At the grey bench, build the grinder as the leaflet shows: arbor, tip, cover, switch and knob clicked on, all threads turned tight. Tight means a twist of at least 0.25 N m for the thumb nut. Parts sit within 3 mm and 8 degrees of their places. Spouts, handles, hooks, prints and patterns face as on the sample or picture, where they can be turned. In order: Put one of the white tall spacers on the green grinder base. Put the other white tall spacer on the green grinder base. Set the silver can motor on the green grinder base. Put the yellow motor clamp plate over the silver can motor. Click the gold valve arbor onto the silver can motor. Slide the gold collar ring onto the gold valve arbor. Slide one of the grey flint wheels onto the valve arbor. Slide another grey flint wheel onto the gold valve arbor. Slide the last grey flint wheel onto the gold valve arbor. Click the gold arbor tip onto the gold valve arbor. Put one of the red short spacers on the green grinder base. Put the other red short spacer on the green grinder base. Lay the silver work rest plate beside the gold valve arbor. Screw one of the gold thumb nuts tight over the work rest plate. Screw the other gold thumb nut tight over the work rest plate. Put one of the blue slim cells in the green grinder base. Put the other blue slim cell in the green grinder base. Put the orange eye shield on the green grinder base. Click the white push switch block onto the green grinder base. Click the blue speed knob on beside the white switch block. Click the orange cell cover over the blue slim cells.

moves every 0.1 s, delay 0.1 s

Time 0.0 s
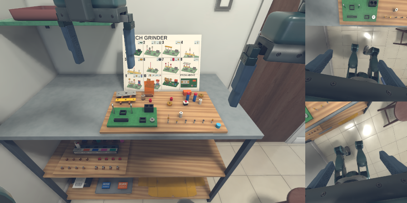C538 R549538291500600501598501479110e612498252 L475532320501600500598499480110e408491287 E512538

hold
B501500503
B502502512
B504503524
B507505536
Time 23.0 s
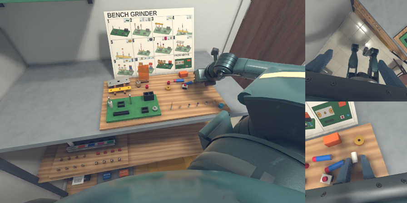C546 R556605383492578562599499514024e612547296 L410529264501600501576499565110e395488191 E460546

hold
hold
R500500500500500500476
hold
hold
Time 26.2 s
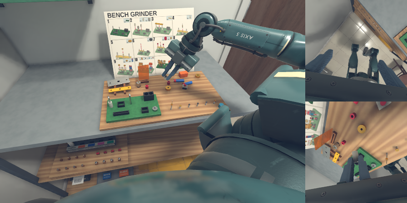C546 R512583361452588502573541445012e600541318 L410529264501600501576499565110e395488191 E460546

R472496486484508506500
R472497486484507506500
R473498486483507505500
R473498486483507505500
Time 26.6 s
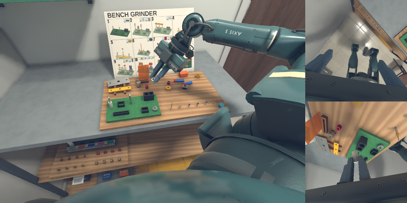C546 R499581355443581487562532428012e595538323 L410529264501600501576499565110e395488191 E460546

R473498486483506505500
R473499486483506504500
R473501487483506503500e484495512
R475502488484505503500e484494511
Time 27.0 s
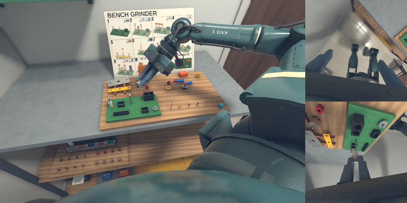C546 R487581349436572473553515417012e589537328 L410529264501600501576499565110e395488191 E460546

R481504491487504503500
R488505494492503502500
R495505497496501501500
R499504499
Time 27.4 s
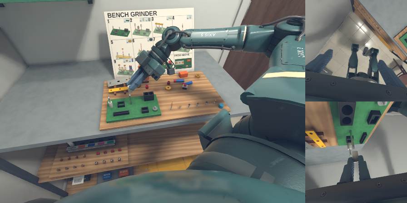C546 R479583345432563464547501412012e584536332 L410529264501600500576499565110e395488191 E460546

R500503500
R500502500
hold
R500501500
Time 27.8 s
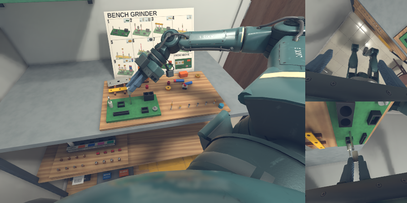C546 R478584345432563463547500412012e583536333 L410529264501600501576499565110e395488191 E460546

hold
R500500500
hold
R499501501
R498503502
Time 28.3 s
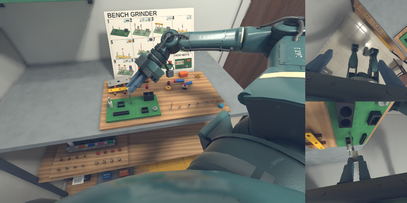C546 R478584345432563463547500412012e583536333 L410529264501600501576499565110e395488191 E460546

R498506501
R499509500
R500508500
R500505500
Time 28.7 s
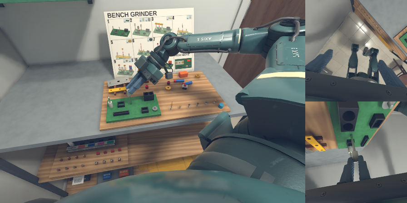C546 R478587345431563463547500412012e582536333 L410529264501600501576499565110e395488191 E460546

hold
hold
R501503501
R502503502
hold
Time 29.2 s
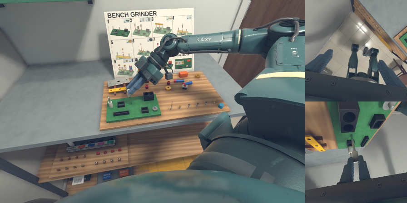C546 R478588345431563463547500412012e582537333 L410529264501600501576499565110e395488191 E460546

hold
hold
R500507501
R500514500
R500517500
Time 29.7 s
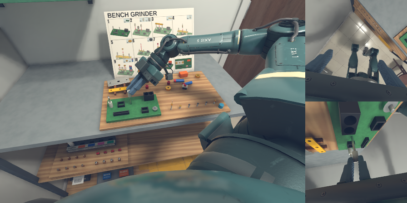C546 R478589345432563463547500412012e582537334 L410529264501600501576499565110e395488191 E460546

R500517500
R499516500
R499515499
R500510499
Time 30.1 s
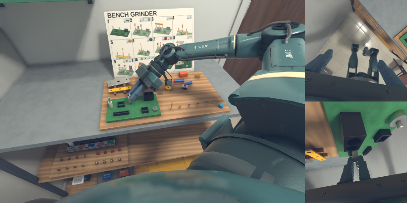C546 R478596345432563463547500412012e580539334 L410529264501600501576499565110e395488191 E460546

R500505500500500500510
hold
hold
hold
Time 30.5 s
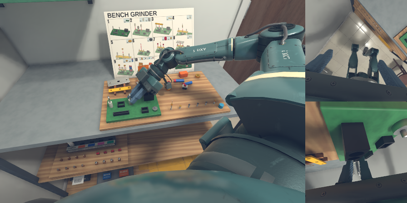C546 R478599345432563463547500412021e580539335 L410529264501600501576499565110e395488191 E460546

hold
hold
R500493500
R500483500
R500473500
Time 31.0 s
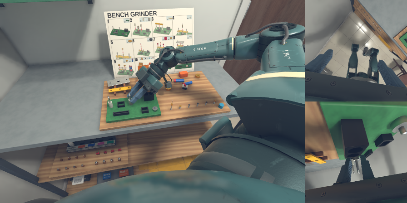C546 R478597345432563463547500412022e580539335 L410529264501600500576499565110e395488191 E460546

R500468501500500499500
R501476507501502494500
R502488513501504488500e492488504
R503496519502506484500e486484507
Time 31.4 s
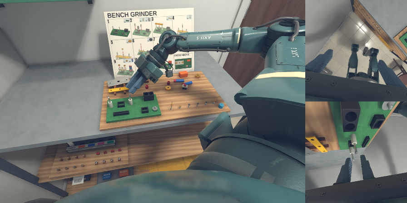C546 R478586347435567465545498411022e581537334 L410529264501600501576499565110e395488191 E460546

R504499522503506483500
R504502522503506483500
R504503523503507483500
R504504523504508483500
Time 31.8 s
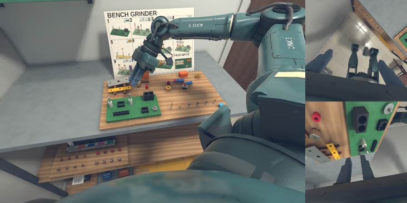C546 R480586356451583473535491407022e575530337 L410529264501600501576499565110e395488191 E460546

R505505522505508484500
R505506521505507484500
R504506521505508484500
R503508521506508484500
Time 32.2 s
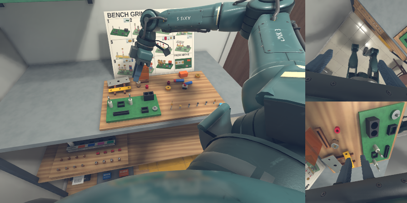C546 R482588366470594484522490403022e566525340 L410529264501600501576499565110e395488191 E460546

R504510521507508484500
R504512518507508485500
R503513515506508487500
R502512510505506490500
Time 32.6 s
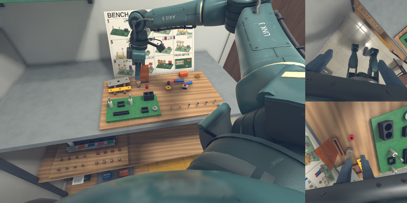C546 R483592374491599496508496400022e555522342 L410529264501600501576499565110e395488191 E460546

R501510505504504493500e488504503
R500507501502502496500
R500505500
hold
